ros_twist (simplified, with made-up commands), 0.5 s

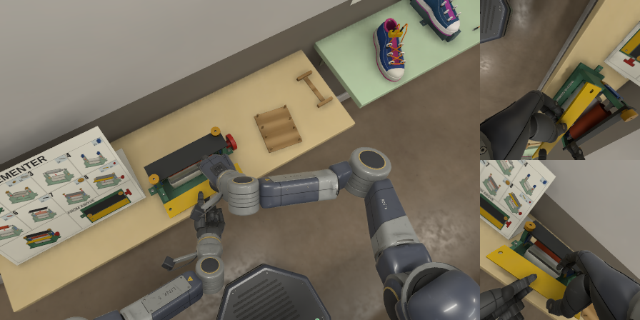R 521 -20 1003, 0 0 -100, 100 7 0, 59, tips 15 10 124, 24 84 125, 7 84 125, -10 41 65, -22 39 58. L 506 30 964, 93 -37 2, 0 6 100, 0, tips 15 -41 124, 24 -55 125, 3 -54 125, -10 -43 56, -22 -42 51. Base. Camera 286 56 1908, 26 -18 -95, -49 -87 2

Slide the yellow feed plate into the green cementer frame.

right_twist: {linear: {x: -0.004, y: -0.212, z: 0.037}, angular: {x: 0.01, y: 0.00, z: 0.63}}
right_gripper: {position: 0.058}
right_thumb: {thumb_x: 0.000, thumb_y: 0.000, thumb_z: 0.000}
right_index: {index_x: 0.000, index_y: 0.000, index_z: 0.000}
right_middle: {middle_x: 0.000, middle_y: 0.000, middle_z: 0.000}
right_ring: {ring_x: 0.000, ring_y: -0.001, ring_z: 0.002}
right_little: {little_x: 0.002, little_y: -0.001, little_z: 0.002}
left_twist: {linear: {x: 0.046, y: -0.004, z: -0.008}, angular: {x: 0.07, y: 0.00, z: 0.00}}
left_gripper: {position: 0.001}
left_thumb: {thumb_x: 0.000, thumb_y: 0.000, thumb_z: 0.000}
left_index: {index_x: 0.000, index_y: 0.000, index_z: 0.000}
left_middle: {middle_x: 0.000, middle_y: 0.000, middle_z: 0.000}
left_ring: {ring_x: 0.000, ring_y: 0.000, ring_z: 0.000}
left_little: {little_x: 0.000, little_y: 0.000, little_z: 0.000}
cmd_vel: {linear: {x: 0.000, y: 0.000}, angular: {z: 0.000}}
